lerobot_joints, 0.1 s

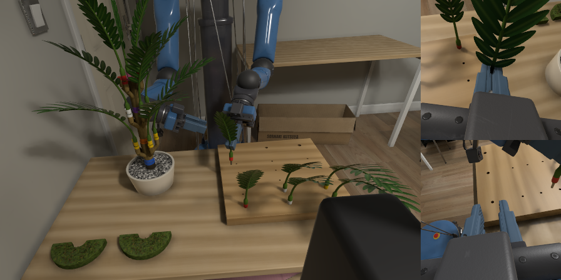R joints 16 14 87 68 -105 -84, 525 -135 837, 8 91 -40, 100 -9 0, 24. L joints -24 17 90 4 -51 -5, 662 -62 847, 74 -40 -55, -48 -88 0, 4. Torso joints 578. Base. Camera 1266 -165 1264, -84 6 -55, 11 99 -6
{"right_j1.pos": 16.1, "right_j2.pos": 14.2, "right_j3.pos": 87.5, "right_j4.pos": 68.1, "right_j5.pos": -104.6, "right_j6.pos": -83.6, "right_grip.pos": 26, "left_j1.pos": -24.4, "left_j2.pos": 17.5, "left_j3.pos": 90.4, "left_j4.pos": 4.3, "left_j5.pos": -51.2, "left_j6.pos": -5.2, "left_grip.pos": 4, "t1.pos": 578.4, "forward.pos": 0.0, "left.pos": 0.0, "turn_left.pos": 0.0}

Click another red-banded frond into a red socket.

{"right_j1.pos": 15.8, "right_j2.pos": 14.8, "right_j3.pos": 86.7, "right_j4.pos": 68.0, "right_j5.pos": -105.3, "right_j6.pos": -84.1, "right_grip.pos": 26, "left_j1.pos": -22.9, "left_j2.pos": 14.5, "left_j3.pos": 95.3, "left_j4.pos": 15.4, "left_j5.pos": -54.9, "left_j6.pos": -17.7, "left_grip.pos": 0, "t1.pos": 578.4, "forward.pos": 0.0, "left.pos": -0.1, "turn_left.pos": 0.0}
